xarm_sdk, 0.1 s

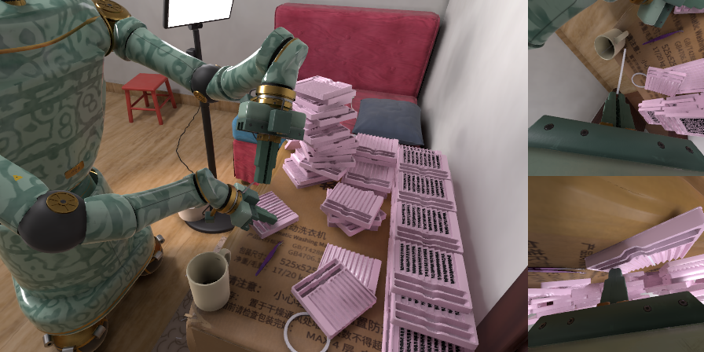R 669 99 29, 66 41 -63, -53 85 0, 0. L 694 -35 270, 4 -56 -83, 77 55 -33, 3. Camera 843 -445 606, -27 75 -61, 94 34 0
right.set_servo_cartesian([669.2, 99.0, 29.3, -179.8, 51.0, -147.6])
right.set_gripper_position(0)
left.set_servo_cartesian([694.1, -34.7, 270.0, -158.0, 26.8, 135.9])
left.set_gripper_position(25)

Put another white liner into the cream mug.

right.set_servo_cartesian([669.6, 98.2, 24.7, -179.9, 50.5, -147.8])
left.set_servo_cartesian([687.9, -63.6, 263.3, -160.5, 27.8, 127.2])
left.set_gripper_position(41)
